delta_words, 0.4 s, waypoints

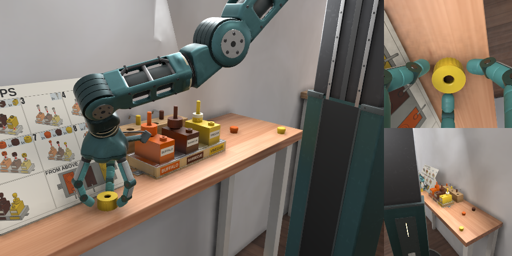R -166 372 677, 0 100 0, 6 0 -100, 55, tips 0 -36 152, 31 18 152, -31 18 152. Base. Camera 397, 1 30 95, 100 -4 0

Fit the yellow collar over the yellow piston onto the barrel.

R down 4 tipaway 0 close 1t500502500i498499500m502499500 B500500500
